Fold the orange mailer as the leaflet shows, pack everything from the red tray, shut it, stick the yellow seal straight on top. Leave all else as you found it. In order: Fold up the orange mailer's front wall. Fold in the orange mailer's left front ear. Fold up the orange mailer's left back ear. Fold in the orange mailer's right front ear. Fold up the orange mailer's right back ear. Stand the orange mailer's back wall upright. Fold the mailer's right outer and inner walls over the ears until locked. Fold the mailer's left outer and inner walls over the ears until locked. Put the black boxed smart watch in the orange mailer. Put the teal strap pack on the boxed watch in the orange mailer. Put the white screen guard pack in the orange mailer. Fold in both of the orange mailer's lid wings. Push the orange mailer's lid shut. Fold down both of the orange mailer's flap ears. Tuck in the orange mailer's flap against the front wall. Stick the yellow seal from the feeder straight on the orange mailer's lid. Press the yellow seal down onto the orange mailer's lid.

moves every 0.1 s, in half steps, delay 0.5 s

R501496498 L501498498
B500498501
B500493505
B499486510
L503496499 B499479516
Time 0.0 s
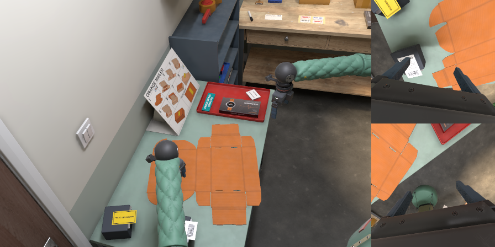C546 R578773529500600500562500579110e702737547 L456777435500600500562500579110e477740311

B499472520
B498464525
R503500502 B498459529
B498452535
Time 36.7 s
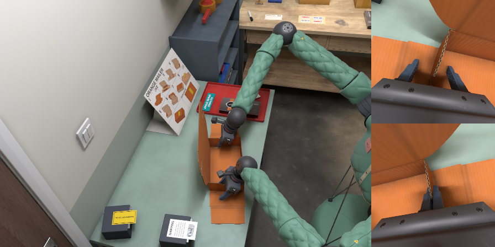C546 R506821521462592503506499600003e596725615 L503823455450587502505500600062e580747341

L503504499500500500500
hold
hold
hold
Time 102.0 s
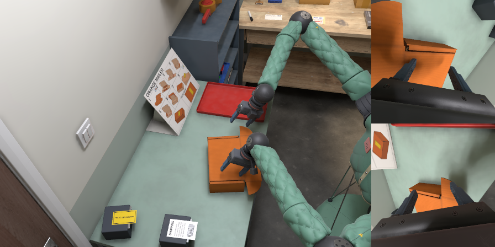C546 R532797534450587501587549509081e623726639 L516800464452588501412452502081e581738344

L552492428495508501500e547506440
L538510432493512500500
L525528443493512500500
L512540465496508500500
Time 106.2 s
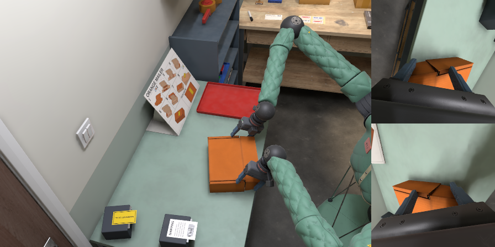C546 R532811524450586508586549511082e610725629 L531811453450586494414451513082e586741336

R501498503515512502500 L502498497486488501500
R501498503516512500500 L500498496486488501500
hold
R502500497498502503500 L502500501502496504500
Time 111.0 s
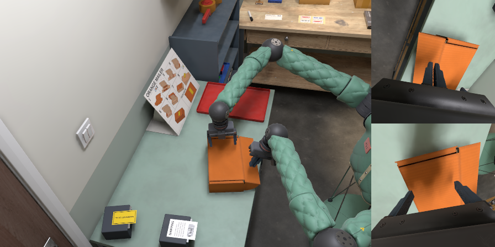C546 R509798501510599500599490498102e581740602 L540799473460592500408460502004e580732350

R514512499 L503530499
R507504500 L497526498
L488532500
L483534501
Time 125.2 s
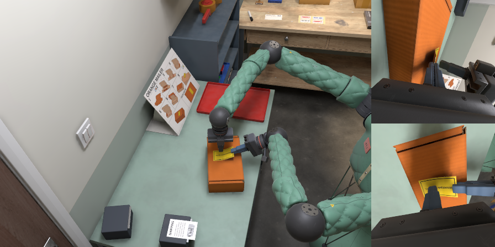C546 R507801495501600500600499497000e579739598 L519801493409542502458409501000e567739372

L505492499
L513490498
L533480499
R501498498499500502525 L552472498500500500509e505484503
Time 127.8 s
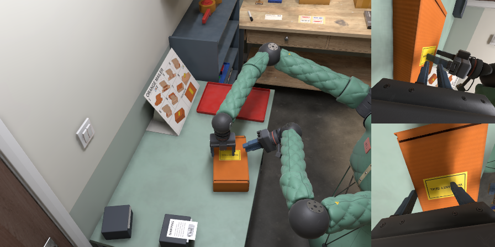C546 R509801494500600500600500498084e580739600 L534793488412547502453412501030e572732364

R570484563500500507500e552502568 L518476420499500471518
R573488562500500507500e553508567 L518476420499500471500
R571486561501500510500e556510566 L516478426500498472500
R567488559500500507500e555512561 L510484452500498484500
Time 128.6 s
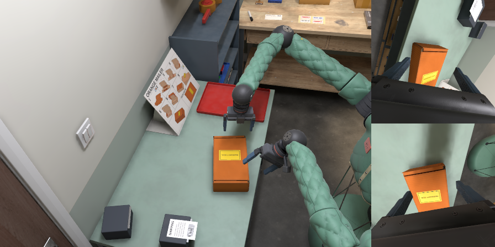C546 R530785515492600500600508498110e599733623 L540785456437577502423437502110e593733331

hold
L503498499
hold
hold
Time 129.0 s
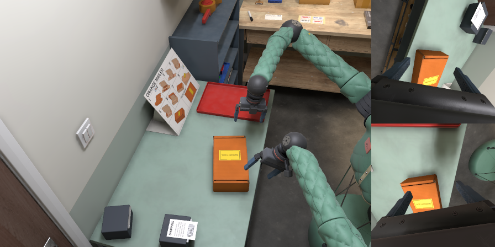C546 R542783525486599500599514498110e612734635 L541783450443582501418443502110e598734326

hold
R485510470499502497475
R470522440500502493460
R463530425501502491460
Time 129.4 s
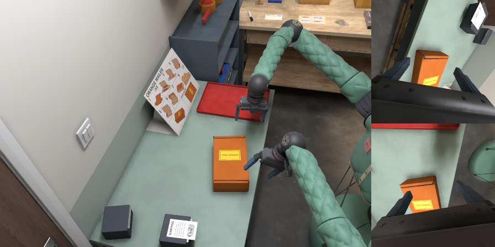C546 R542783526486599500599514498110e612734635 L541783450443582501418443502110e597733326

R464530427500502493460e432502431
R466528428500502493460e435502429
R466526428500502493460e435508426
R465528430500502493462e436514427
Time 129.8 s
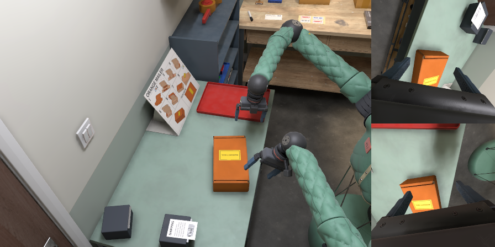C546 R540784522488599500599512497110e606734630 L541783450442582501418442502110e597733326

R464534435500502493471e440518429
R470546449499502495500e450526443
R478558463499502497500
R490548485
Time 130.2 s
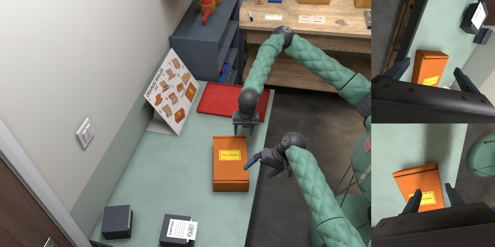C546 R533791508494600500600506496048e596734620 L541783450443582501418443502110e597733326

R498532496
R502512504
R503500502
R509492501
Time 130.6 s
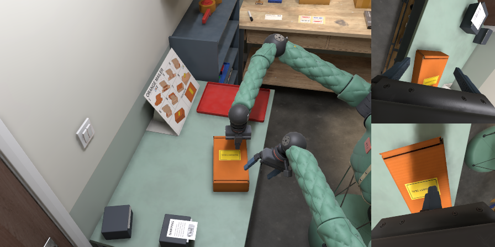C546 R525799495500600501600500494000e585736606 L541783450443582501418443502110e597733326

R516486500
R521488501
R521496501 L503496502
R513506501498500499500
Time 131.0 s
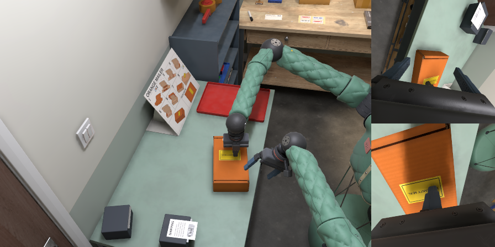C546 R524806493499600500600501494000e582740604 L541783450442582501418442502110e597733326

R506508501
R502506501
hold
hold
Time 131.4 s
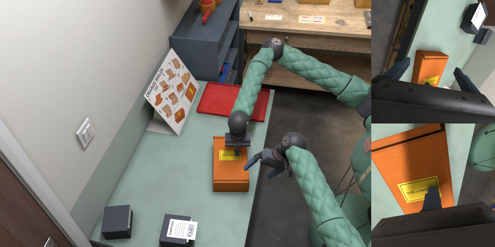C546 R527805492499600500600501494000e583739605 L541783449443582501418443502110e597733326

R507464509500500500510
R514430520501500503532e517472510
R531424542500500507500e535470535
R548444561500500507540e546484555
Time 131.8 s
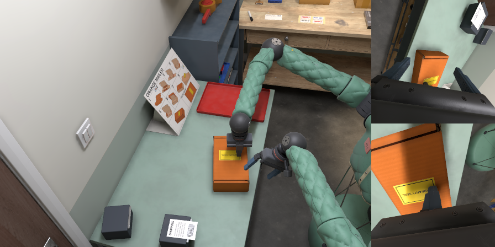C546 R527806492500600500600500494000e583740605 L541783450443582501418443502110e597733326

R554460574500500507526e553496567
R551466575500500507532e555500568
R551468575501500510500e558502567
R552466573501500510531e562502565
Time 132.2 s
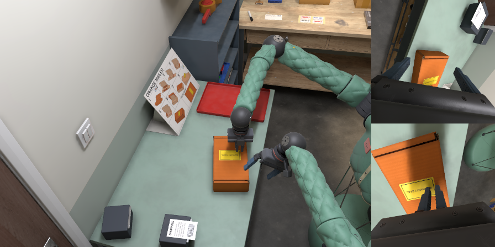C546 R529798495499600500600501494022e585736607 L541783450443582501418443502110e597733326

R552466568500500507500
R546468563501500505500
R531480542501500503500
R517490519501500503500
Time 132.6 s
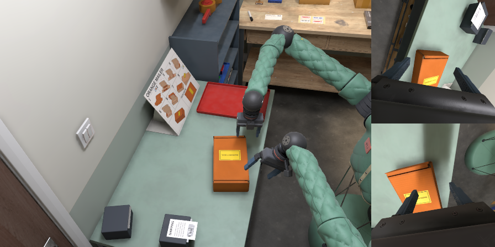C546 R541789512491600500599509494083e601733625 L541783450443582501418443502110e597733326

R504496505
hold
hold
hold
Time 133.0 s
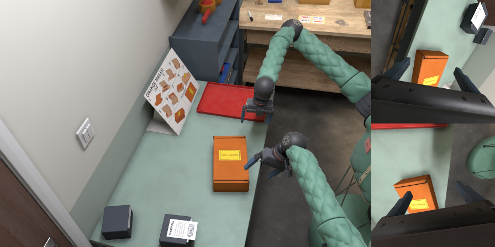C546 R550783524486599501599514494109e612733635 L541783450442582501418442502110e597733326

hold
hold
hold
hold
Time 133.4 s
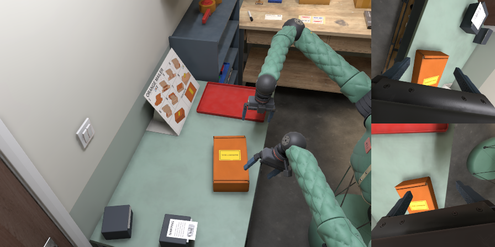C546 R550783525486599501599514494109e615734637 L541783450443582501418443502110e597734326

hold
hold
hold
hold
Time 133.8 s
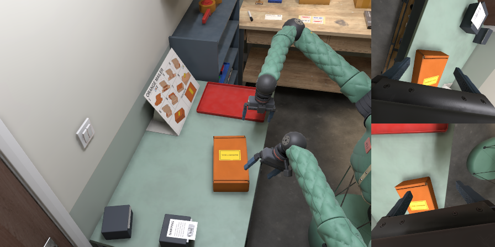C546 R551783525486599501599514494109e615734637 L541783450443582501418443502110e597733326

hold
hold
hold
hold
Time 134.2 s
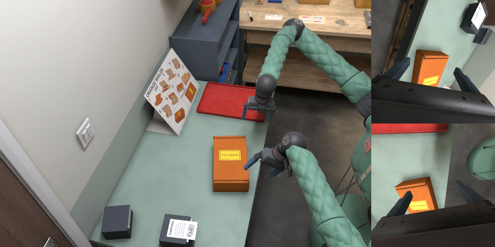C546 R550783525486599501599514494109e615734637 L541783450443582501418443502110e597733326

done
